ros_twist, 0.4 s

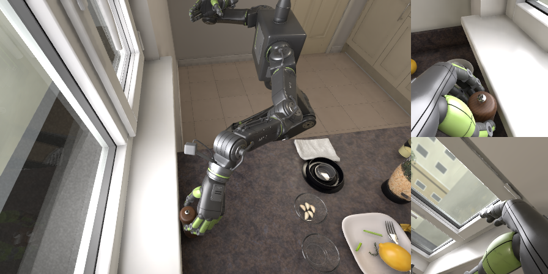R 363 100 377, 5 100 -6, 100 -5 6, 96, tips 15 -12 123, 21 106 124, 4 106 125, -13 107 122, -28 104 102. L 416 842 161, 58 8 -81, 13 -99 0, 44, tips 15 -18 124, 21 -77 125, 4 -77 125, -12 -74 122, -27 -76 109. Camera 357 1016 728, 2 -61 -79, -100 0 -2

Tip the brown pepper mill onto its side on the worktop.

right_twist: {linear: {x: 0.000, y: 0.000, z: 0.000}, angular: {x: 0.00, y: 0.00, z: 0.00}}
right_gripper: {position: 0.096}
right_thumb: {thumb_x: 0.000, thumb_y: 0.000, thumb_z: 0.000}
right_index: {index_x: 0.000, index_y: 0.000, index_z: 0.000}
right_middle: {middle_x: 0.000, middle_y: 0.000, middle_z: 0.000}
right_ring: {ring_x: 0.000, ring_y: 0.000, ring_z: 0.000}
right_little: {little_x: 0.000, little_y: 0.000, little_z: 0.000}
left_twist: {linear: {x: 0.000, y: 0.000, z: 0.000}, angular: {x: 0.00, y: 0.00, z: 0.00}}
left_gripper: {position: 0.026}
left_thumb: {thumb_x: 0.000, thumb_y: -0.018, thumb_z: -0.003}
left_index: {index_x: 0.000, index_y: 0.016, index_z: -0.002}
left_middle: {middle_x: 0.000, middle_y: 0.011, middle_z: -0.001}
left_ring: {ring_x: 0.000, ring_y: 0.005, ring_z: 0.000}
left_little: {little_x: 0.000, little_y: 0.007, little_z: 0.000}
